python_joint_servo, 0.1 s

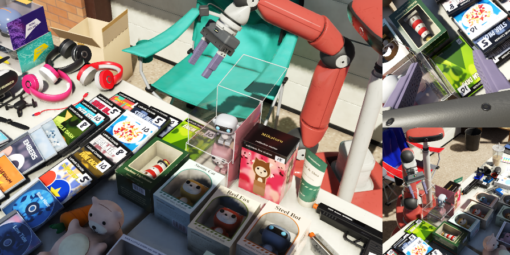R joints 14 -14 12 75 15 80 -15, 434 66 1024, 60 20 -77, 30 -95 -2, 69. Torso joints 189. Camera 648 1192 1756, -13 -76 -64, -99 17 0
arm.servo_j([0.239, -0.236, 0.211, 1.312, 0.267, 1.404, -0.269])
arm.gripper.move(0.069)
torso.move(0.189)

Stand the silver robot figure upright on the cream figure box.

arm.servo_j([0.262, -0.218, 0.371, 1.265, 0.100, 1.440, -0.002])
